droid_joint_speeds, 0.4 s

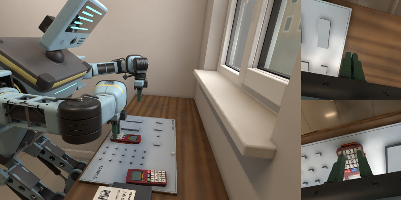R joints 126 16 -93 113 -89 87 -82, 403 -8 39, -1 0 -100, 2 100 0, 27. L joints 123 57 -76 117 95 -102 59, 463 271 114, 0 0 -100, 2 100 0, 3. Torso joints 281. Base. Camera 613 -682 460, -8 94 -34, 99 10 4

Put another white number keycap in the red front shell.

[0.01, 0.00, 0.01, 0.00, 0.02, 0.01, 0.00, 0.82, 0.00, 0.00, 0.00, 0.00, 0.00, 0.00, 0.00, 0.94, 0.000, 0.000, 0.000, 0.000]
